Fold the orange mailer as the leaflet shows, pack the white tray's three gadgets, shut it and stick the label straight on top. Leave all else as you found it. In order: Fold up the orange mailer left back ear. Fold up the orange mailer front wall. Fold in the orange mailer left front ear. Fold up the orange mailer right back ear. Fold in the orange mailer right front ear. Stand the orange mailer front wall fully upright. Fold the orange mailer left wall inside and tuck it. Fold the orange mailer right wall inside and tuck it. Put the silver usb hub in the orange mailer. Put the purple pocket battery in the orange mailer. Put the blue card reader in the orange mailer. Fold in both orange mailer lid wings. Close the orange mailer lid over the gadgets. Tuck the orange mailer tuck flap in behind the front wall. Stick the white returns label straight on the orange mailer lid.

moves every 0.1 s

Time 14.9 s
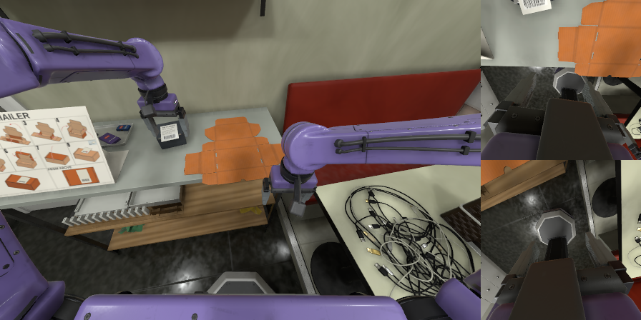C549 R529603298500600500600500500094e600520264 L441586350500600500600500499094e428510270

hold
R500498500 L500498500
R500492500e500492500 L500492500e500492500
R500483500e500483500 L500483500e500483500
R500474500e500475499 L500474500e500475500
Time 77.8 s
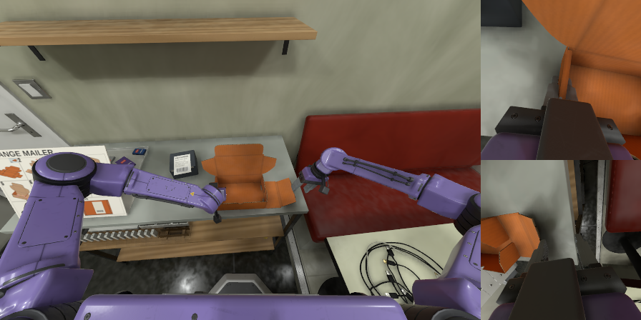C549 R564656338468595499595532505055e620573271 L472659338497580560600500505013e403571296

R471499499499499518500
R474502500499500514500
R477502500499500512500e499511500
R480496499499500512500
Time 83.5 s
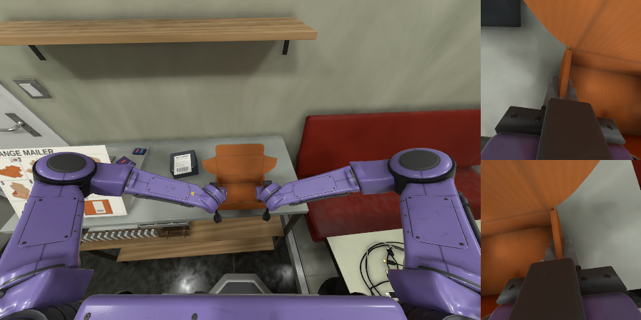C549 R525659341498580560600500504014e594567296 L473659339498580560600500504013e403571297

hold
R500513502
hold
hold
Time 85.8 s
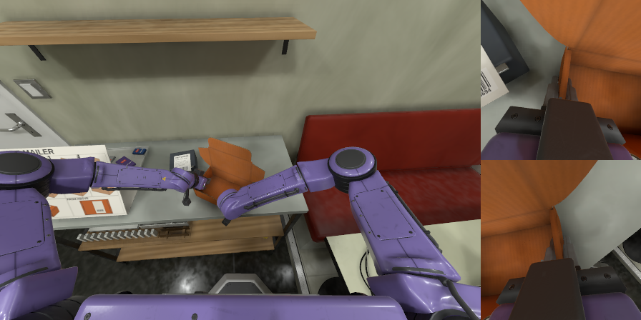C549 R506659331526580554590500456013e565574305 L459659353525580554590501456013e391561289

L498511505502501499500
hold
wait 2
R498502504499500500500 L498503504499500500500
hold
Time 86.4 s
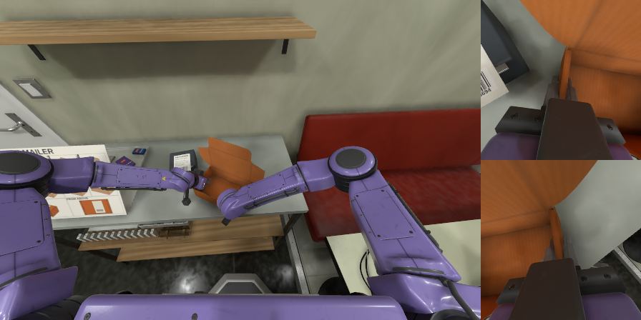C549 R506659331526580554590500456013e564574305 L458659353525580554590501456013e391561289

hold
R499502502500500500500
hold
hold
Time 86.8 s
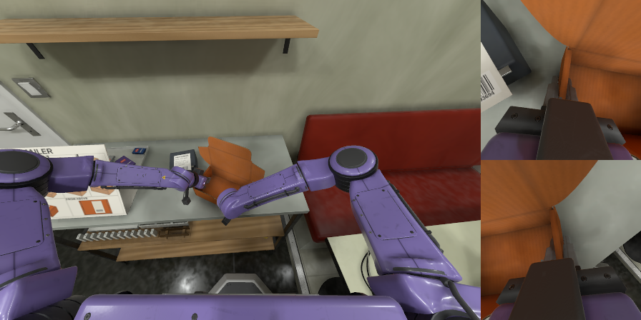C549 R506658330526581553590500456013e565573303 L459658353525581553590501456013e392560288

R500500501 L500500500
hold
hold
hold
hold
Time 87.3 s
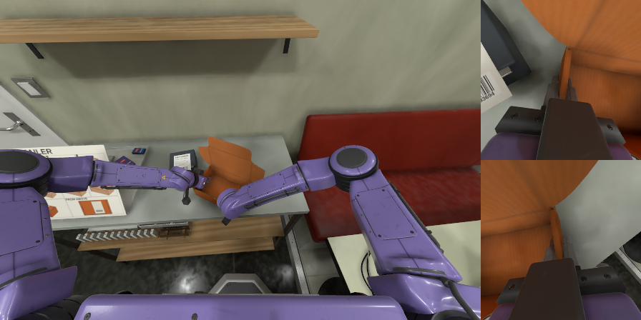C549 R506658330526581553590500457013e565573303 L459658353525581553590501457013e392560287

R500500499500500500519 L500500500500500500519
hold
R500501500
hold
R500499500501501500500 L500498500501501500500
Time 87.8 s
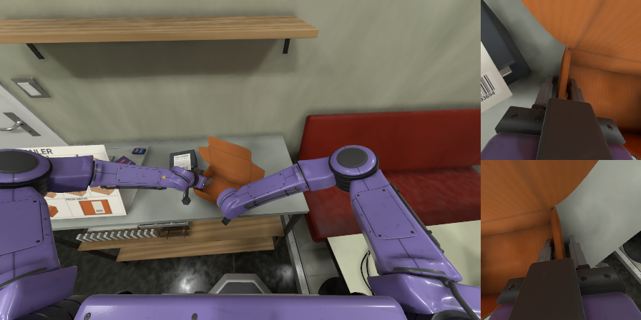C549 R506658330525581553590500457032e566573303 L459658353525581553590501457032e392560288

R499488497 L500487498
R497476493498500502500 L499474495498501501500
R497464489492500505500e518481498 L497463491492500504500e502477494
R497459485486500508500e528481496 L494457488486500507500e532430494
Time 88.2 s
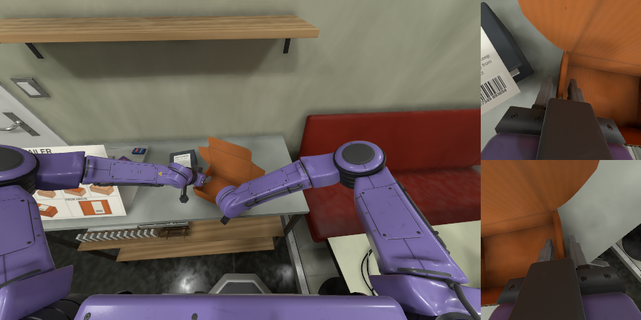C549 R506652328524583551590501456032e568569303 L459651351524582551590501456032e392554285

R503458485482499510500e538483493 L491454488482498508500e532432491
R518464486479496513500e557490485 L484446492479492508500e518447484
R534470488478493515500e575499476 L480441490476487507500e498473480
R551481495480488514500e585509464 L482438478475483505500e494477477
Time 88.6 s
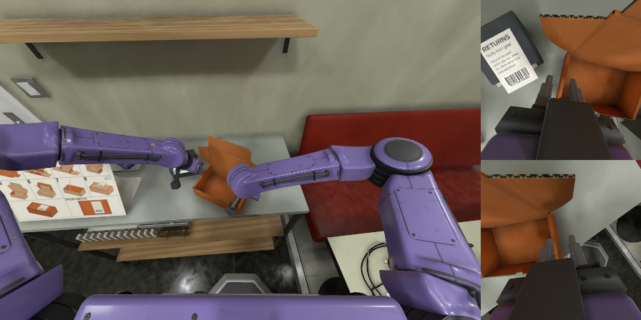C549 R510638323510594532591504459032e585564299 L453634348513593533593500463032e397536280

R563490503484483511500e583515455 L484438464477479503500e497471472
R573497510487479508500e575517449 L489440452482475503500e499465465
R578499512489477507500e564516447 L492442444485473503500
R579500513489477506500e551513449 L493444440487472503500
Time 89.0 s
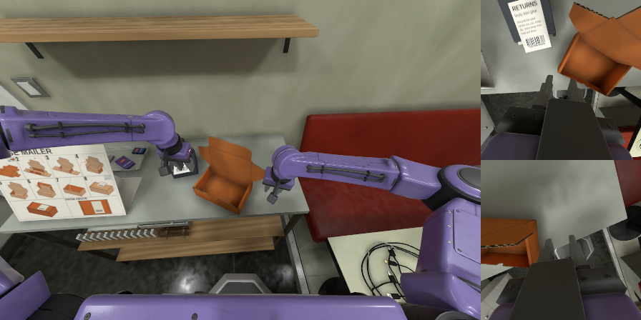C549 R533636326494599515597509479032e611569282 L449613334505599514599497489032e396525269

R577500513489477506500 L492446440487472503500e499470452
R557501510492483504500 L493460454490479502500e498483464
R531500506496490502500 L496478474
L498493490497495501500
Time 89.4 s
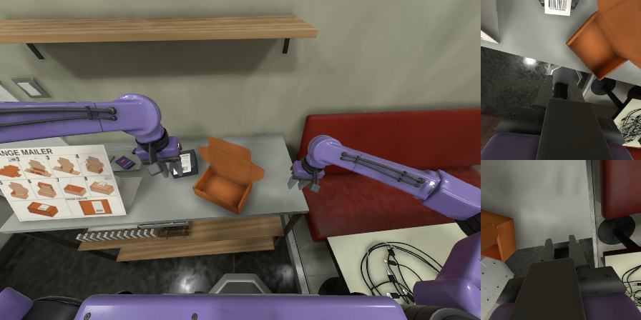C549 R553636329485599503599515499032e621572270 L447599319500600504599499515032e394518256

hold
hold
hold
hold
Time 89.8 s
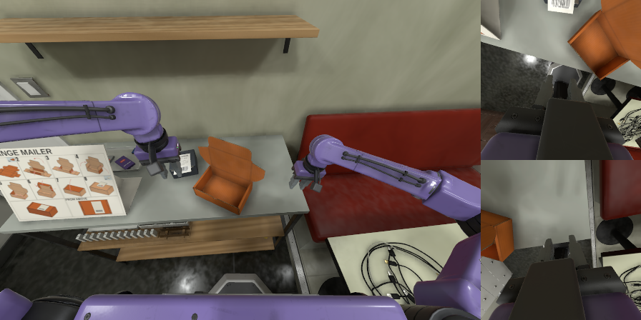C549 R554636329486599502599514500032e622572270 L447599317500600503599500517032e395517255

hold
R500500499
L499500500
hold
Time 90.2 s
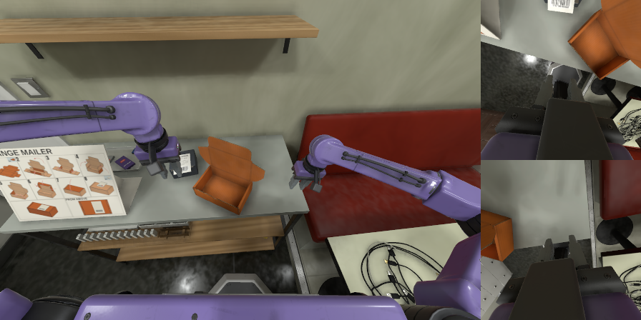C549 R554636329486599503599514500032e622572270 L447598317500600503599500517032e395517255

hold
hold
hold
hold
R500498500 L500498500
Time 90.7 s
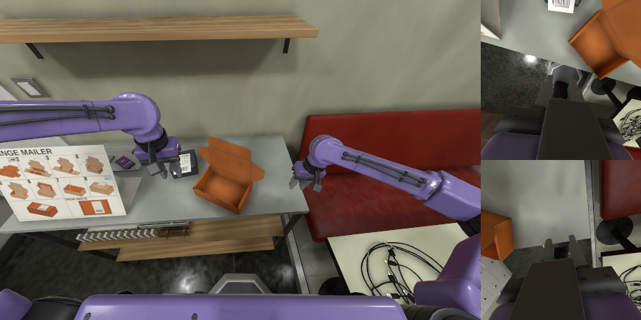C549 R554636329486599503599514500032e622572270 L447598317500600503599500517032e395517255

R500493500e500492500 L500493499e500494500
R500485499e500485500 L500486499e500486501
R500481499e500480500 L500482500e500481501
R500484499e500484500 L500484500e500484501
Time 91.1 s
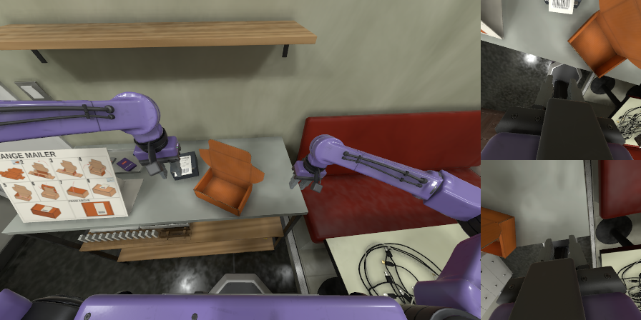C549 R554636329486599503599514500032e622572270 L447598317500600503599500517032e395518255

hold
L500497500
hold
hold
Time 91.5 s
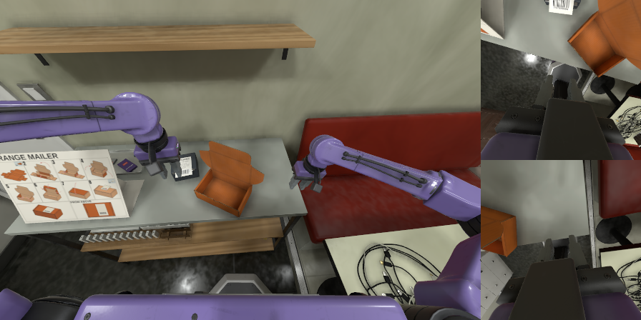C549 R554636329486599503599514500032e622572269 L447598317500600503599500517032e395517255

hold
hold
Le508492497
Le518484493
Le528477490
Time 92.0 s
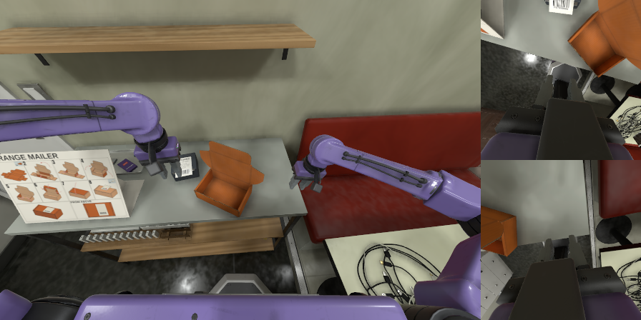C549 R554636329486599503599514500032e622572270 L447599317500600503599500517032e397515255

Le532476489
L500499500500500500500e530479490
Le520487493
hold
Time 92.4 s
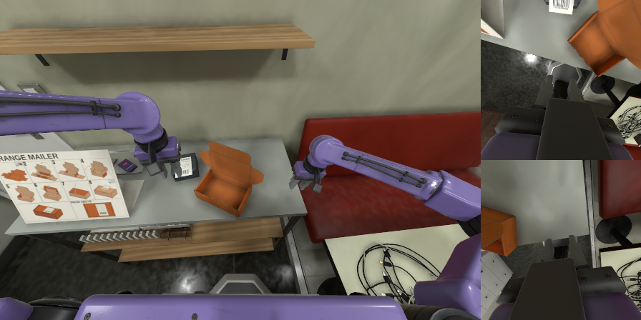C549 R554636329486599503599514500032e621572270 L446598317499600502599500517032e406508251

hold
hold
hold
hold
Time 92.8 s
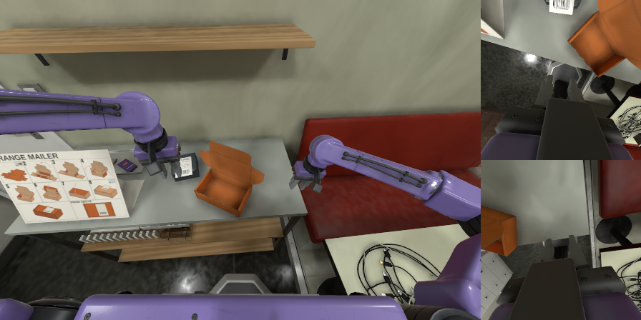C549 R554636329486599503599514500032e622572270 L447598317500600502599500517032e407508251

hold
B500500498
B500500492
B500500485
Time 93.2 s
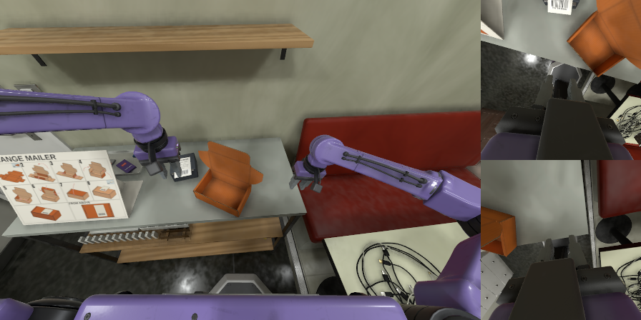C549 R554636329486599503599514500032e622572270 L447598317500600503599500517032e407508250

B500500477
R502500500 B500500471
L502500500 B500500465
B500500459
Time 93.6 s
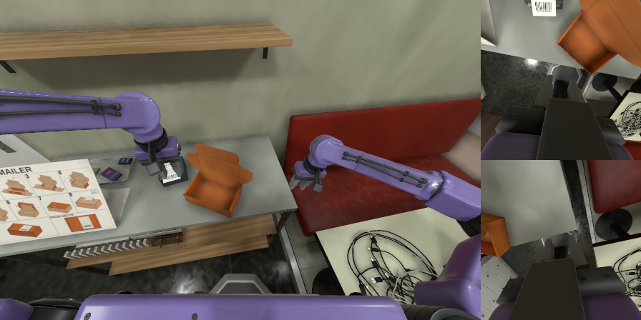C549 R554636329486599503599514500032e621572271 L447598317500600502599500517032e407508250

B500500453
B500500448
B500500443
R501500499 B500500438
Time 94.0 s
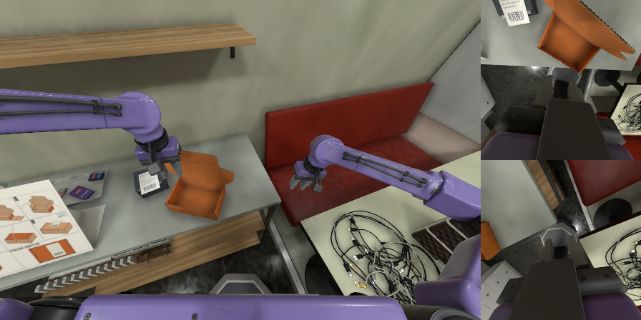C549 R554636329486599503599514500032e621572272 L447598317500600502599500517032e407508249

B500500433
L501499500 B500500429
B500500426
B500500423
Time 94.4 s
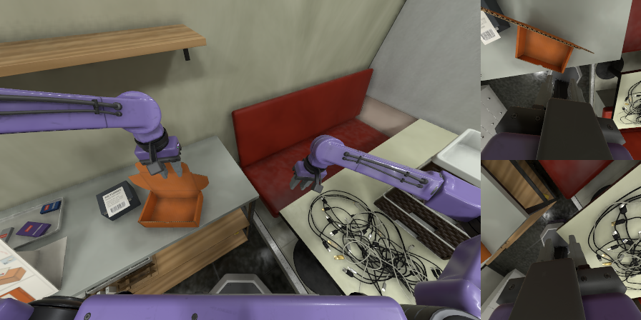C549 R555636329486599503599514500032e620572273 L447598317500600502599500517032e407508248

B500500420
B500500417
B500500415
B499500414
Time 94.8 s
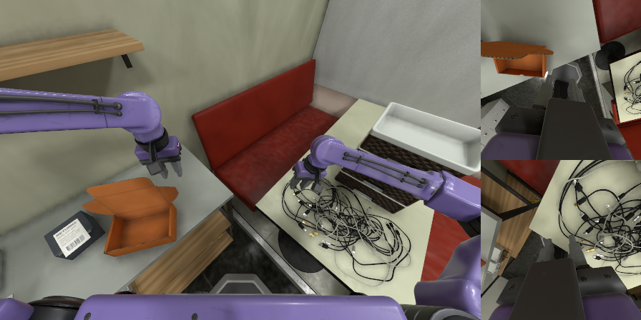C549 R555636329486599503599514500032e622572269 L447598317500600502599500517032e408508251

L500500500500501500500 B499500413
L500500499 B500500412
B500500412
B500500414
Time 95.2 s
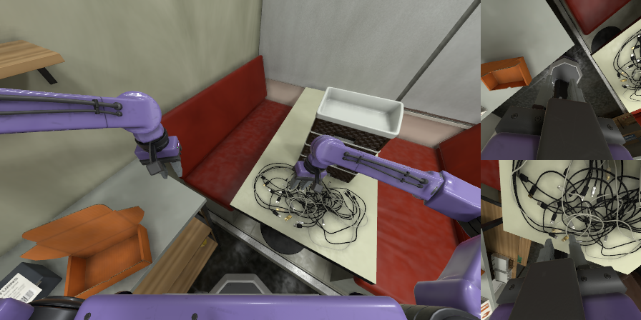C549 R554636329486599503599514500032e620572273 L447598317500600502599500516032e406508248

B500500415
B500500417
B500500419
B500500422
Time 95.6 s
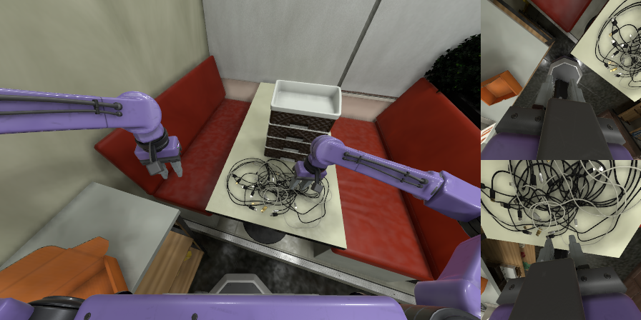C549 R554636329486599503599514500032e620572273 L447598317500600502599500516032e406508249

B500500425
B500500429
B500500433
B500500438
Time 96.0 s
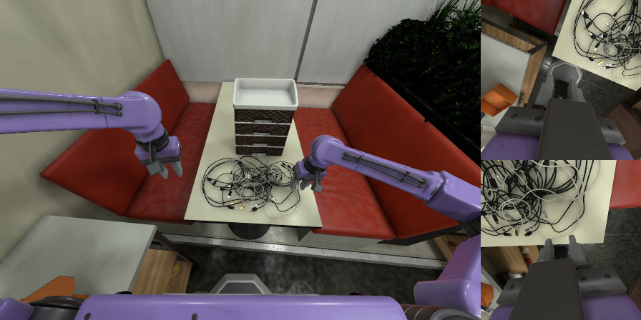C549 R554636329486599503599514500032e621572272 L447598317500600502599500516032e407508249

B500500443
B500500448
B500500453
L499500500 B500500459
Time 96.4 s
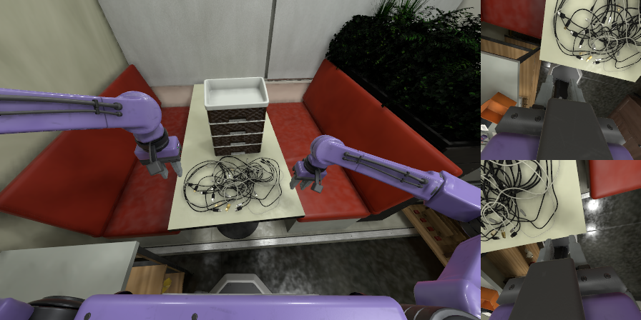C549 R554636329486599503599514500032e621572271 L447598317500600502599500516032e407508250

R499500500 L499500499500499500500 B500500465
B500500471
B500500478
L499500500 B500500485
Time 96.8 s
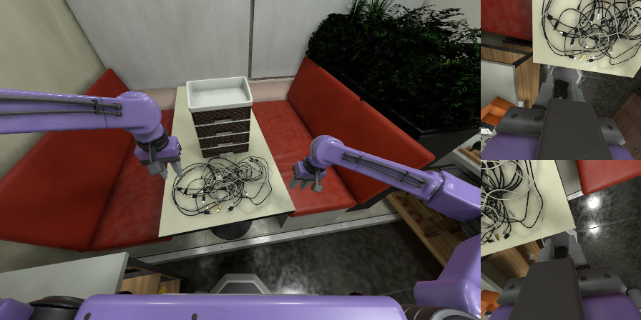C549 R554636329486599503599514500032e621572270 L447598317499600502599500517032e407508251

R499500501 L498500500 B500500491
B498500497
B491500500
R499499499 B481500501
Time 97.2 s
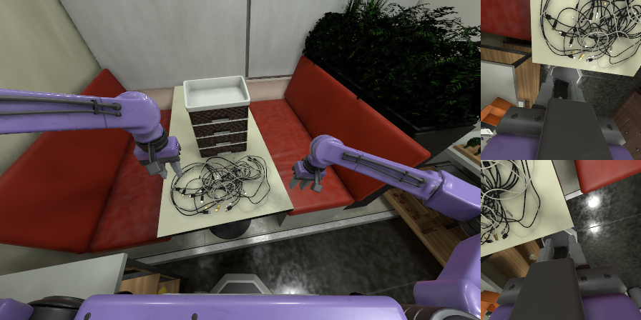C549 R554636329486599502599514500032e622572268 L446599317499600502599500517032e407508250

B470500500
B459500500
B450500500
B443500500
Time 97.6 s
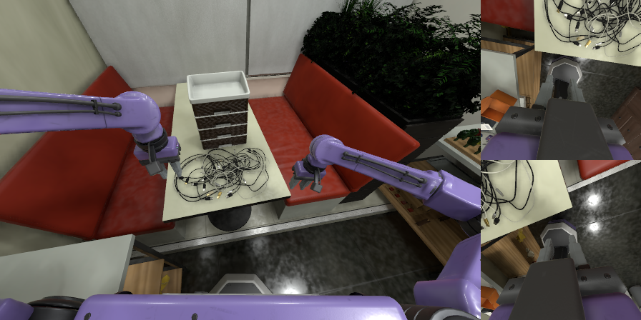C549 R554636329486599502599514500032e622572272 L446598317499600502599500517032e407508254

B437500499
B434500499
B432500500
B433500500
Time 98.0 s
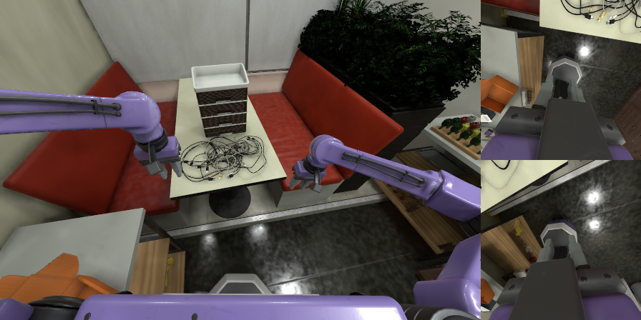C549 R554636329486599503599514500032e622572273 L446598317499600502599500517032e407508255

B435500500
B440500500
B446500500
B455500500
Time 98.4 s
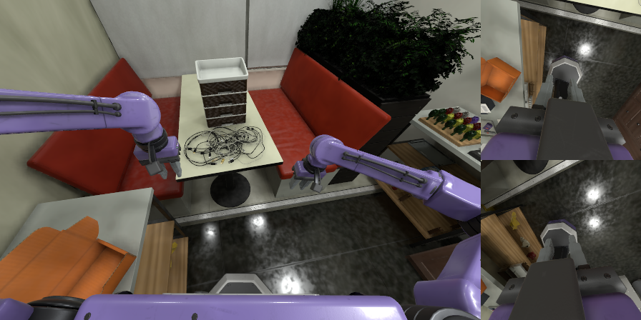C549 R554636329486599503599514500032e622572273 L447598318499600503599500517032e407508254

B465500500
B475500500
B486500500
B496500502
